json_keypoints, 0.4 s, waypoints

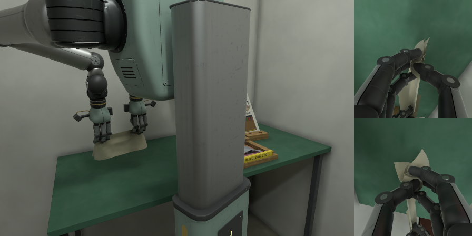R 387 -81 177, 13 -1 -99, -99 7 -13, 0, tips 0 3 141, 23 2 144, 0 21 145, -23 -4 145. L 401 85 175, 15 -1 -99, 98 -9 15, 0, tips 0 9 142, 23 5 143, 0 -9 146, -23 4 145. Base. Camera -456 436 490, 71 -65 -26, -68 -73 -3
{"right": {"points": [370.8, -79.7, 295.5, 396.7, -81.5, 177.9, 376.8, -80.0, 175.3], "thumb": [0.0, 3.4, 141.0], "index": [23.0, 1.6, 143.9], "middle": [0.0, 21.2, 145.4], "ring": [-23.0, -3.8, 145.0]}, "left": {"points": [382.8, 85.7, 293.8, 410.8, 83.8, 176.7, 390.9, 85.5, 173.6], "thumb": [0.0, 9.2, 142.0], "index": [23.0, 5.4, 143.4], "middle": [0.0, -8.8, 146.1], "ring": [-23.0, 3.8, 144.8]}, "base": [0.0, 0.0, 0.000]}

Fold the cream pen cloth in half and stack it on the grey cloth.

{"right": {"points": [328.8, -98.6, 295.9, 355.9, -99.0, 178.6, 336.1, -98.5, 175.7], "thumb": [0.0, 9.4, 137.3], "index": [23.0, 1.5, 143.8], "middle": [0.0, 17.6, 144.5], "ring": [-23.0, -7.8, 142.9]}, "left": {"points": [335.1, 70.4, 293.4, 363.8, 70.1, 176.5, 344.1, 70.7, 173.3], "thumb": [0.0, 2.8, 139.1], "index": [23.0, 5.6, 143.4], "middle": [0.0, -2.0, 143.7], "ring": [-23.0, 7.3, 142.9]}, "base": [0.0, -0.1, 0.000]}
